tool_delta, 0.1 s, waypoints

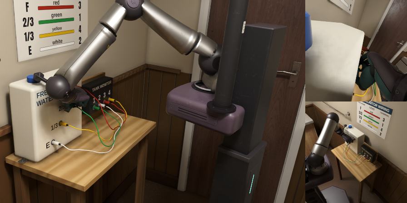R -274 460 1094, -20 89 41, 41 -31 86, 0, tips 16 38 105, 18 58 107, 7 45 63, -10 43 56, -22 42 51. Base. Camera 1420, 3 35 94, 100 -8 0

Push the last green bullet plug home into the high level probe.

R504498501500500500501t503514492i503485492m500501499r500500499l500500499 B501500500
